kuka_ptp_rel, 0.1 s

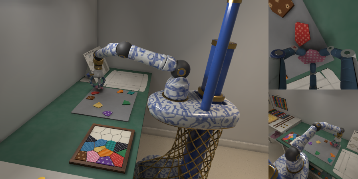R joints 11 74 -55 63 59 70 13, 547 -345 30, 1 3 -100, 24 -97 -3, 42, tips 0 -31 133, 24 13 132, -26 14 133. Torso joints 548. Base. Camera 458 964 594, -13 -91 -40, -99 11 9

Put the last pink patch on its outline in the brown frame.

PTP_REL {A1 -4.12, A2 -2.82, A3 0.90, A4 6.15, A5 -0.54, A6 -2.93, A7 -8.41}
GRIP(27.0)
